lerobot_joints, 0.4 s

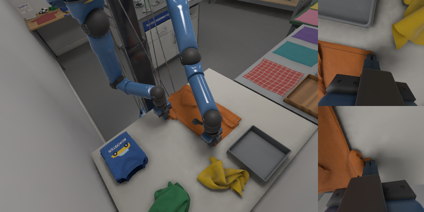R joints -17 -16 121 3 -104 18, 323 -129 15, 0 5 -100, 1 -100 -5, 3. L joints -29 46 35 -4 -79 29, 615 -59 15, 7 5 -100, 0 -100 -5, 4. Torso joints 687. Base. Camera 790 -385 796, -56 28 -78, 61 78 -16
{"right_j1.pos": -17.1, "right_j2.pos": -15.7, "right_j3.pos": 120.6, "right_j4.pos": 2.8, "right_j5.pos": -103.8, "right_j6.pos": 17.5, "right_grip.pos": 3, "left_j1.pos": -28.8, "left_j2.pos": 45.7, "left_j3.pos": 35.1, "left_j4.pos": -4.4, "left_j5.pos": -78.6, "left_j6.pos": 29.5, "left_grip.pos": 5, "t1.pos": 687.0, "forward.pos": 0.0, "left.pos": 0.0, "turn_left.pos": 0.0}

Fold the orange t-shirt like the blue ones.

{"right_j1.pos": -15.7, "right_j2.pos": -15.4, "right_j3.pos": 124.0, "right_j4.pos": 6.1, "right_j5.pos": -106.8, "right_j6.pos": 17.2, "right_grip.pos": 5, "left_j1.pos": -28.6, "left_j2.pos": 43.9, "left_j3.pos": 40.3, "left_j4.pos": -4.6, "left_j5.pos": -82.1, "left_j6.pos": 29.1, "left_grip.pos": 7, "t1.pos": 686.8, "forward.pos": 0.0, "left.pos": -0.1, "turn_left.pos": 0.0}
